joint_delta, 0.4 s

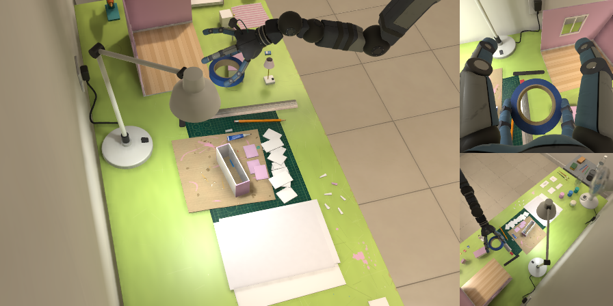R joints 7 18 94 0 -55 135, 601 -74 206, 83 -10 -55, -47 -65 -59, 150, tips 0 -86 147, 86 0 147, 3 82 148, -82 -3 147. Torso joints 412. Base. Camera 722 1216 1499, -7 -58 -81, -99 12 0

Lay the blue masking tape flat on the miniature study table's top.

R498501500503499499487t500500500i500500500m495491503r508506502 B470433488
